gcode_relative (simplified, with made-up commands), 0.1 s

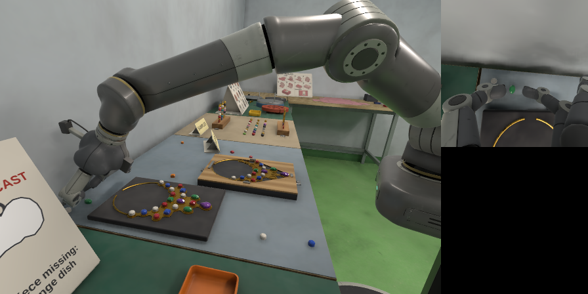R 751 484 832, 51 11 -85, 36 -93 10, 29, tips 0 -27 158, 30 125 157, 0 25 160, -30 124 157. Base. Camera 217 746 1134, 50 -80 -33, -84 -54 5

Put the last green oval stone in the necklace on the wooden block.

G91 G1 X0.0 Y0.0 Z0.0 A-0.2 B-0.2 C-0.1 S28.8
